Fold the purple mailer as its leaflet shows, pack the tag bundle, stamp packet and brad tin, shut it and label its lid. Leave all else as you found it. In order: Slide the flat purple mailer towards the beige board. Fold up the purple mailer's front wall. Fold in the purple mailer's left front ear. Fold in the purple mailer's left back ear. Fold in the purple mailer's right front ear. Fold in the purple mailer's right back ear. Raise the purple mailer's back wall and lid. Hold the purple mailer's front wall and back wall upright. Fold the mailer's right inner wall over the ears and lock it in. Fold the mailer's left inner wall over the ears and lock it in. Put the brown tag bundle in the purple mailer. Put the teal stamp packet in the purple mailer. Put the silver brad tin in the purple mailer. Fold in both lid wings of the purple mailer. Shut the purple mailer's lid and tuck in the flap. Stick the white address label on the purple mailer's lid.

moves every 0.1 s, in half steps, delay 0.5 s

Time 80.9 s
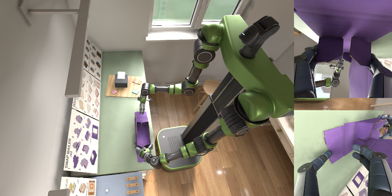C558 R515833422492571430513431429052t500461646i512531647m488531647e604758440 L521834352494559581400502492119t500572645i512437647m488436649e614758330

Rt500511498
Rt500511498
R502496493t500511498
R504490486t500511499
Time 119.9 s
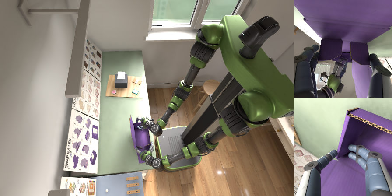C558 R509828390454585525544546423026t500478646i512522647m488521647e591757427 L522833344489559580401501485125t500576645i512433647m488434650e616758330

L469524498i500498500m500494498
L484522500
L494516502
hold
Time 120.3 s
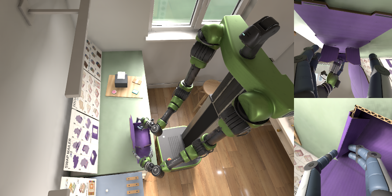C558 R509828390454585525544546423026t500478646i512521647m488521647e591757427 L518835335488559580401501484126t500576645i512429647m488434650e607757325

Li500504501
hold
Li500506502
Li500507502
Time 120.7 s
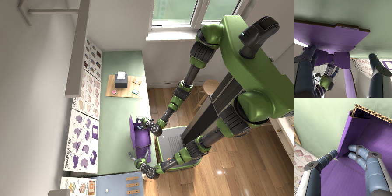C558 R509828390454585525544546423026t500478646i512522647m488521647e591757427 L512838334488558580401502484126t500576645i512424646m488427647e600755322

R503502500507490496500 Li500508503
R507502496518472490500
R512504495534462487500 Li500509504
R510506494548462485500t500503499 Li500510504
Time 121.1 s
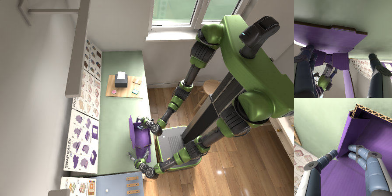C558 R509828390454585525544546423026t500478646i512521647m488521647e591757427 L512839334489558580401504483126t500576645i512422645m488427647e599755321

R509508495555472487500
R505510496556484488500t500506498 L504506502498500507500i500511504
R504512502553494491500i500497499 L504506502
R504514505550498491500t500508498i500496499 Li500512505
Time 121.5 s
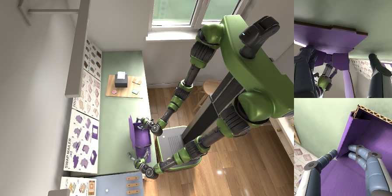C558 R510828390455585526552549430027t500477646i512522647m488521647e591757428 L512839334489559580401504483126t500576645i512422645m488427647e599755321

R502514509540500492500t500508498i500495499 Li500513505
R503514513526500493500t500508498
R503514516i500495500 Li500513505
R503518519t500508499 Li500514505
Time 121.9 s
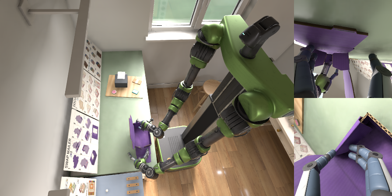C558 R511829388455578543564562454030t500475646i512523647m488521647e587755418 L512839334489558580402505483126t500576645i512423645m488427647e599755321

R503520519i500494500
R501524520 Li500514505
R501526520t500510498 L503506503i500514505
R500528521
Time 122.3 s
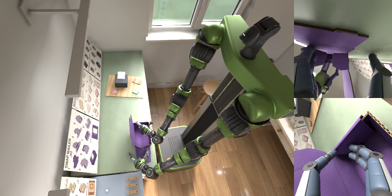C558 R511829388458569559566568467029t500476645i512523646m488521647e581751408 L512839334489558581402505482126t500576645i512424646m488427647e599755321

Rt500512498 Li500514504
Rt500514497
Rt500515497
Rt500516497i500498501
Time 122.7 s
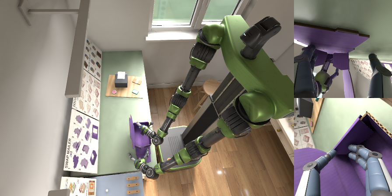C558 R511830387457568559565569468029t500474646i512521646m488521647e580750406 L512839334489558581402505483126t500576645i512425646m488427647e599755321

Rt500517497
Rt500518496i500499501
Rt500519496
R499518517t500519495i500500501
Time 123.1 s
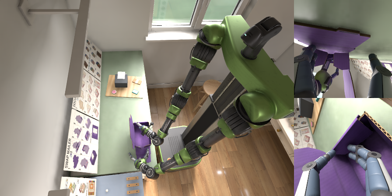C558 R511830387457567560565570469030t500473646i512519646m488521647e580749405 L513839334489558581402505483126t500576645i512426647m488427647e599755321

R501512513t500520495
R501502507t500521495
R501494504495502497500t500521494i500500501
R501488507478510506500 Li500515505
R501484513459520517500t500506498 Li500516505
R496482517439532527500t500489503
R493488519430538529500t500486504i500499499 Li500517506
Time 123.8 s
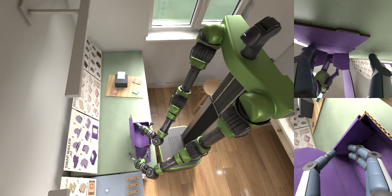C558 R511830387457568560565569469027t500476646i512521647m488521647e580750406 L512839334489558581402505483126t500576645i512425646m488427647e599755321

R493498517440526520500t500489503 Li500518506
R498508513463504506500t500492502
R502512509492480494500
R505512506515464487500
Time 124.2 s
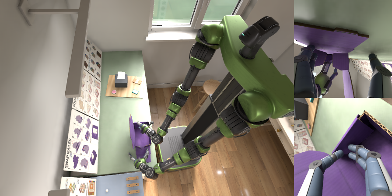C558 R511828388458574553559567455012t500492642i512521648m488521647e583752411 L512839334489558581402505483126t500576645i512424646m488427647e599755321

R507512505532464485500
R505512503542470485500 Li500517505
R504514505546482486500t500502500
R504514507545492490500
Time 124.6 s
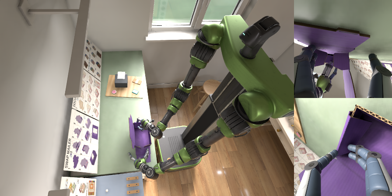C558 R510828389455583533548553430026t500478645i512520647m488521647e589756424 L512839334489558581402505483126t500576645i512425646m488427647e599755321

R502512509532498494500t500504499
R502510511520498496500t500505499
Rt500506499
Ri500497500
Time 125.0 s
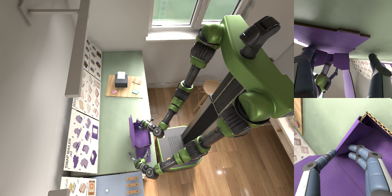C558 R511828389455581538562559449030t500474646i512522647m488521647e590756424 L512839334489558581402505483126t500576645i512426647m488427647e599755321

Rt500506499 Li500515504
R503508513
R504504510t500507499i500496500 Li500514504
R504500505
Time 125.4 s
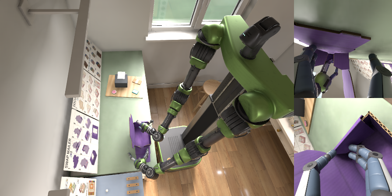C558 R511829389457575551565565460029t500475646i512523646m488521647e586754416 L512839334489558581402506482126t500576645i512427647m488427647e599755321

R504496505488510505500t500507498i500495500
R501496510465530517500
R498498513452540523500
R496504514459534520500i500496499 Li500513504
R498508513474520512500
R499512511t500501500i500499500
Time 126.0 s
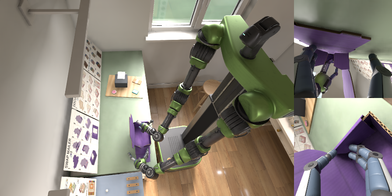C558 R511828389457575551565565460027t500478646i512523647m488521647e586754417 L512839334489558581402506483126t500576645i512427647m488427647e599755321

R502514509 L504502502
Rt500499501 L507490502
Ri500501500 L506482500497506508500i500512504
Rt500499501i500502500 L503476500498510507500i500510503
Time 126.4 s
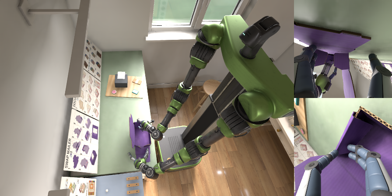C558 R511828390456580541548559435022t500481644i512519646m488521647e587755420 L512839334489558581402505483126t500576645i512427647m488427647e599755321

Ri500503500 L514472504499510508500i500504502
R499512508t500500501i500503501 L536468511498500510500i500499500
Ri500503501 L560466520498490513500i500496499
Rt500502501i500503501 L573464524498484513500i500491497
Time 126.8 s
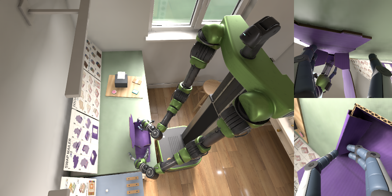C558 R511828390455580539545558432022t500480644i512518646m488521647e587755420 L513838334489559580402504483126t500576645i512431648m488427647e601756322

L576462527499484514500i500490497
Rt500504500 L575464525501482513500i500493497
Rt500505499i500502500 L561470521499486511500i500496498m500499499
Rt500506499 L539482514
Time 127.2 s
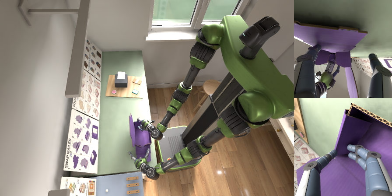C558 R511828390455580540544558432027t500476645i512520646m488521647e587755420 L516834334489559580401500486126t500576645i512437651m488427647e609757326

Rt500507499 L517490507500496503500
Rt500507499
L501500502
Rt500508498
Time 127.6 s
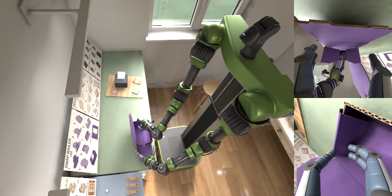C558 R511828390455580540544558432029t500474647i512521647m488521647e587755420 L528828338476558578403492477126t500576645i512427647m488427647e628758335

Ri500499500
hold
Rt500508498 Lt500502499i500502500m500502500
Ri500498500 Lt500511495
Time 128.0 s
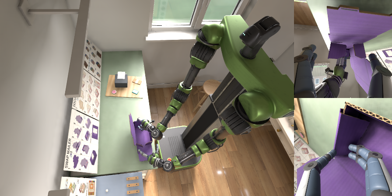C558 R511828390455580540544558432029t500475646i512523647m488521647e587755420 L531826339473558577404490474126t500576645i512426647m488426646e631758337

Lt500513493i500501500
Rt500507499 Lt500513492
Lt500513491
Lt500511492
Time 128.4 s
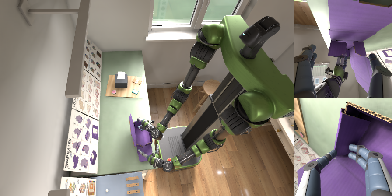C558 R511828390455580540544558432028t500477646i512523647m488521647e587755420 L531826339473558577404490474126t500576645i512426647m488426646e631758337

hold
Ri500499500 Lt500505496
hold
Ri500498500 Lt500503498
